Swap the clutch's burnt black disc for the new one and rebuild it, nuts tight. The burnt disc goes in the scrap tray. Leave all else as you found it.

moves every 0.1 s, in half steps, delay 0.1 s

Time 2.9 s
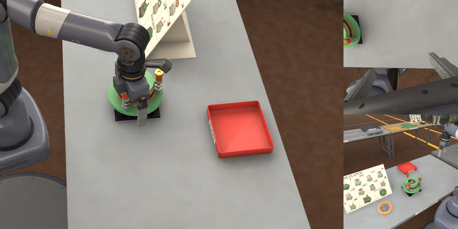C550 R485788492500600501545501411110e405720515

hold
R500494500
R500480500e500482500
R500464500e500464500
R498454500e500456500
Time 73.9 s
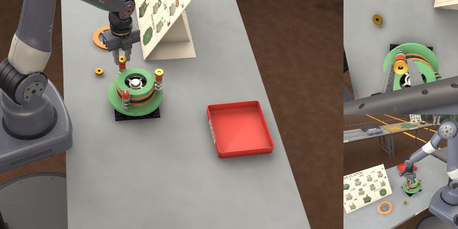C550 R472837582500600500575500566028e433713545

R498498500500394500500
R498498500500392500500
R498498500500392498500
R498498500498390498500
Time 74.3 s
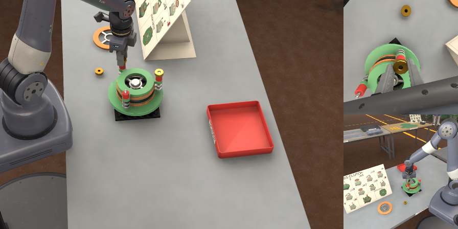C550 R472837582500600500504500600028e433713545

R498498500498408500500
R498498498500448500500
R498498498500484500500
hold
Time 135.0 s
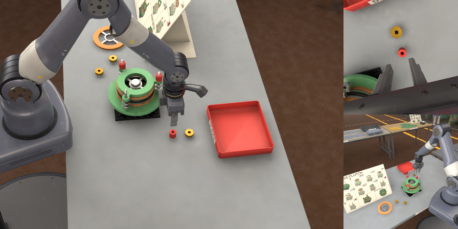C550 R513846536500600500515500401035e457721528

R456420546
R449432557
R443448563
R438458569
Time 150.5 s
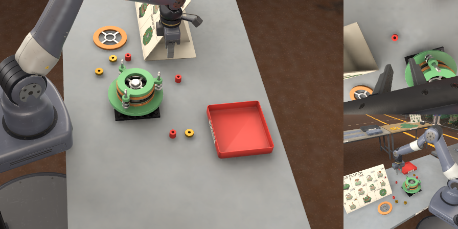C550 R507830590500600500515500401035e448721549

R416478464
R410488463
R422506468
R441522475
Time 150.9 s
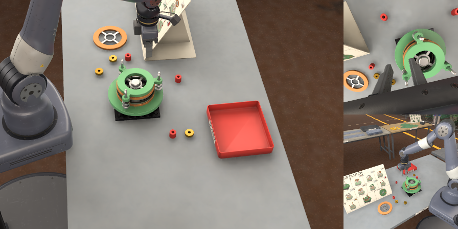C550 R488826582501600500515500401035e436713542

R465526484
R486522493
R496514496
hold
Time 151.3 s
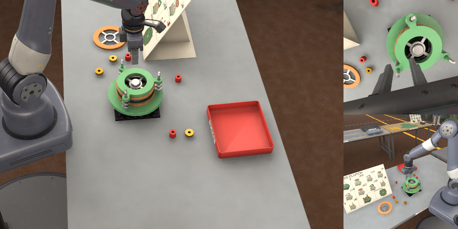C550 R482832579500600500515500401035e435713543

hold
hold
R500510500
R500524500
R500542498
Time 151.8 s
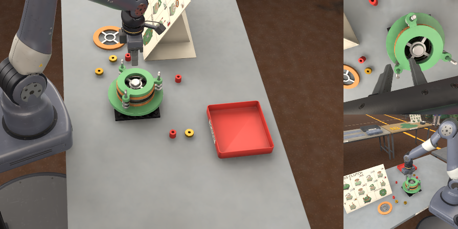C550 R482833580500600500515500401035e437714544

R500552498
R500548498
R500538498
R500526498
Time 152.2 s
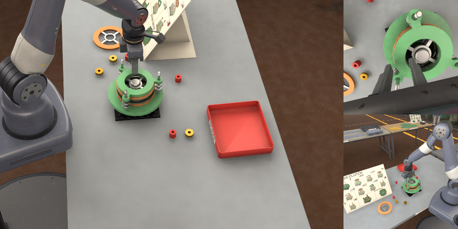C550 R482844579500600500515500401035e443718549

R500514498
hold
hold
R500500498500500500465
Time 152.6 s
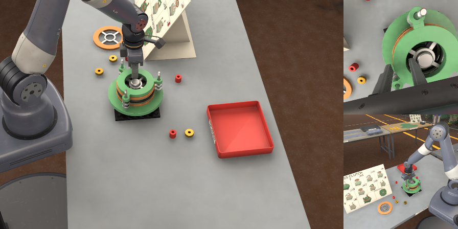C550 R482847579500600500515500401035e444719550

hold
hold
hold
R500496500
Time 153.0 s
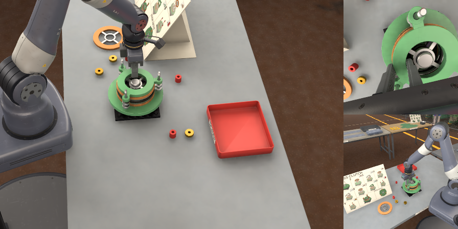C550 R482847579500600500515500401025e444719550

R500484500
R500468500
R500448498
R500436498
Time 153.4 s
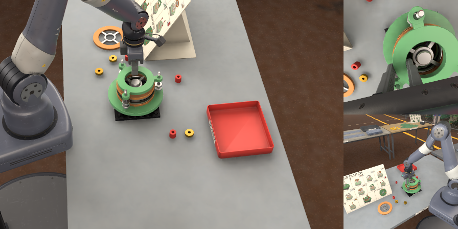C550 R482840580500600501515501401025e441716547

R500444498
R500454498
R498472498
hold
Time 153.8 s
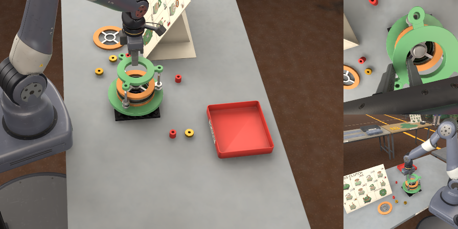C550 R482832580500600501515501401025e436713543

hold
R500496496
hold
hold
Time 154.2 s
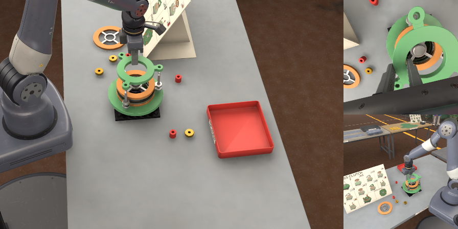C550 R482832579500600501515501401025e436713543

R500482496496500498500
R500468492
R499454474
R499446452
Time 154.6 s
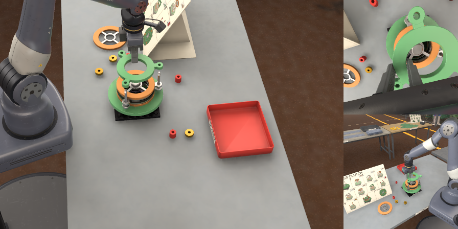C550 R482827577500600500515500401025e432711539

R498454424
R497470400
R496488388496500500500
R496502390
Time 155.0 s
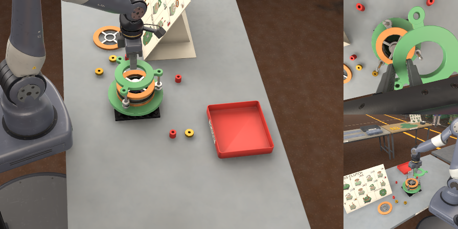C550 R481821558500600500515500401025e424707529

R496516392
R496530392
R497544406
R498558418
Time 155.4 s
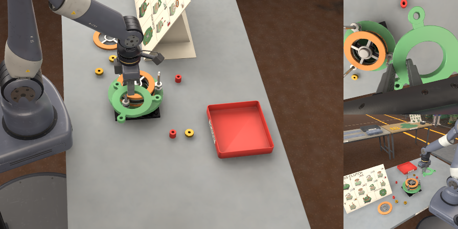C550 R481828536500600501515501401025e425707524

R498574434
R499588446
R498598458
R498600470
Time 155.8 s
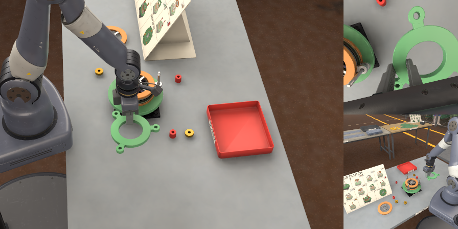C550 R481850523500600500515500401025e443713522

R499594482
R497584490498500500500
R498560496
R498540498
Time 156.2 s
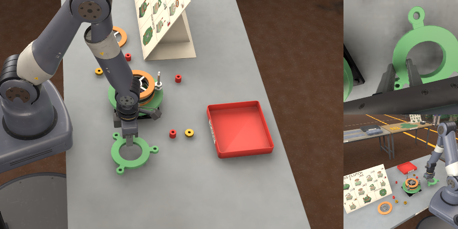C550 R481866521500600500515500401025e463725521

R498524498
R498512498
R500502498
hold
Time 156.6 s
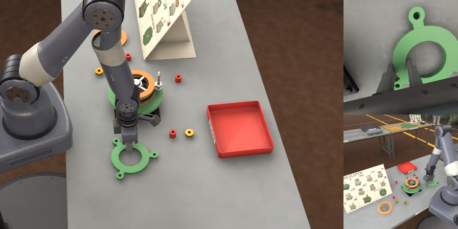C550 R481870521500600500515500401025e468728521

hold
hold
R498500500500500500510
hold
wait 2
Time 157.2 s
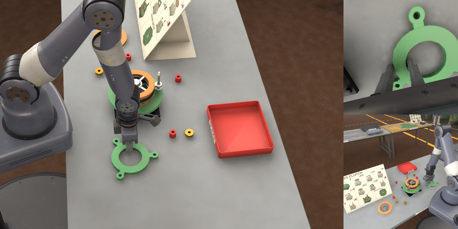C550 R481871521500600500515500401035e468728521

R500494498
R500484498
R498466500500500500517
R498442500
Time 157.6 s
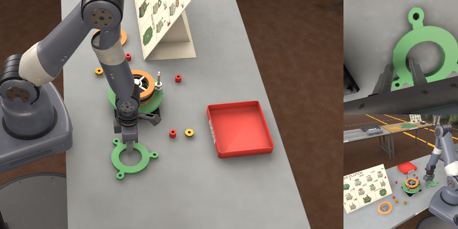C550 R481868521500600500515500401040e464725521

R498422502
R498410508
R501402514
R501402522
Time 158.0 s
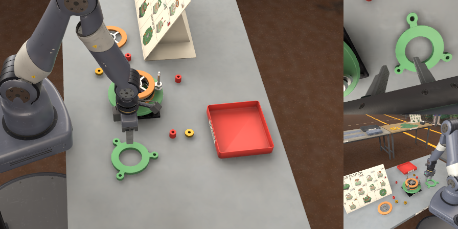C550 R481850522500600500515500401052e444713522

R502408532
R502418542
R505430554
R505444564
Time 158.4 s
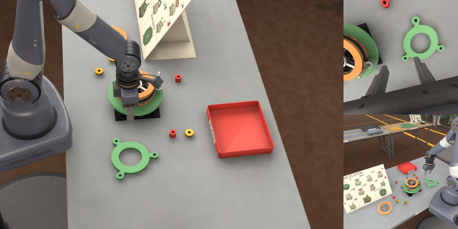C550 R481831530501600500515500401052e426708524

R506464574
R507478586
R507494594
R507504600
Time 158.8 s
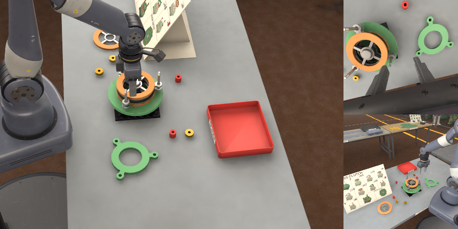C550 R482824547500600499515499401052e425708528

R505516592
R504530576
R503534550
R503530528
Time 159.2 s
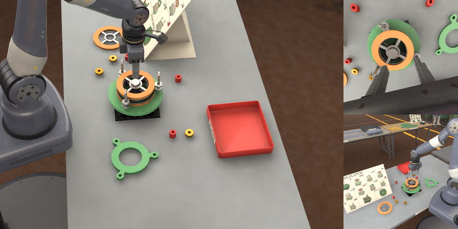C550 R483828566500600499515499401052e433711536

R500518508
R500508500
hold
hold
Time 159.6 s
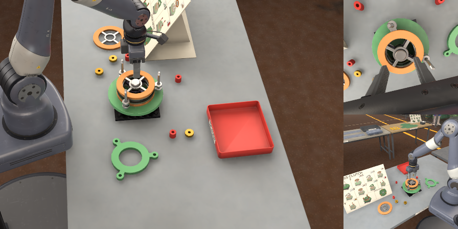C550 R484832568500600499515499401052e435711538

hold
R500512498
R500528500
R500548500
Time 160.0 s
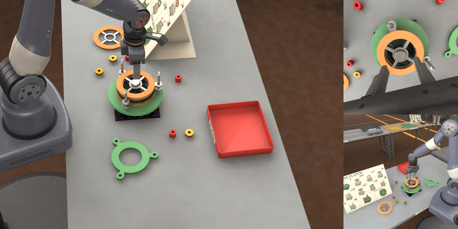C550 R484835568500600500515500401052e437712539

R498562498
R500558498502502500500
R500542500
R498528498
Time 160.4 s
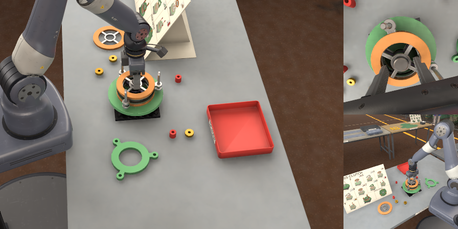C550 R484847568500600500514500401052e445717544

R498516498
R500506498
hold
hold
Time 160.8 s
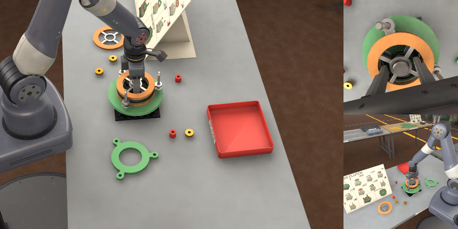C550 R484849568500600500514500401052e447718545

R500500500500500500460
R500500500500500500460
R500500498500500500460
R498498498500500500460
R498498498500500500490
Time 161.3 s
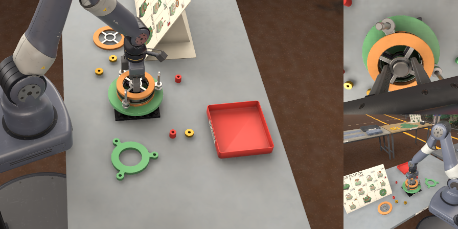C550 R484849568500600500514500401043e447718545

R500498498500500500490
R500496498500500500490
R500484500
R500468500
R500444498
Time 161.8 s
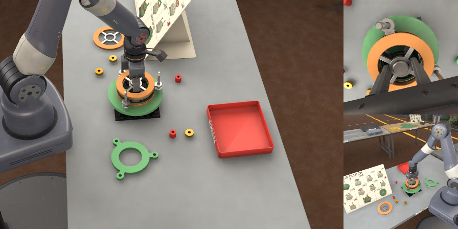C550 R484847568500600500514500401043e444717543

R498426498
R498436498
R500458498
R502480500
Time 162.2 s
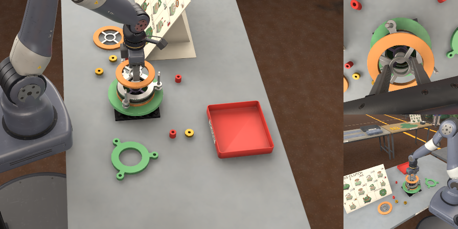C550 R483834568500600500514500401043e436712538

hold
hold
R500498498
R500496498
R498486496
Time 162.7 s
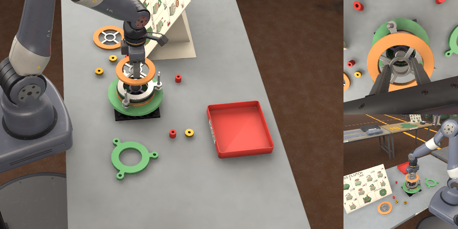C550 R484833568500600500514500401043e435712538

R498474492
R499462478
R500456460
R499464436
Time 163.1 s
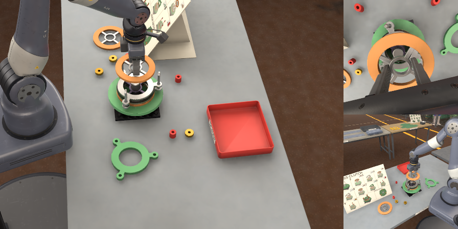C550 R484825563500600500514500401043e429709533

R498482418
R499500402
R496512396
R496524396
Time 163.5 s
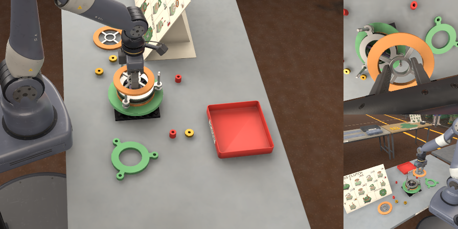C550 R483825544500600501514501401043e425707526

R499532398
R499542404
R497552410
R496566422
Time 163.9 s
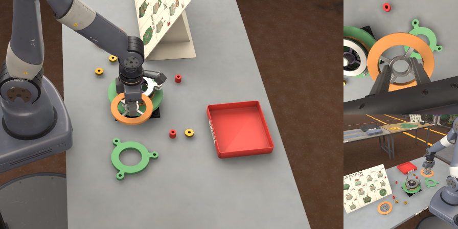C550 R483834523500600501514501401043e431709521

R498578434
R499588450
R500594462
R499588476
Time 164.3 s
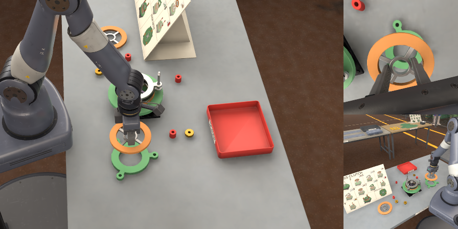C550 R483853511500600501514501401043e450716515

R499574488
R498554496
R498540498
R500526500
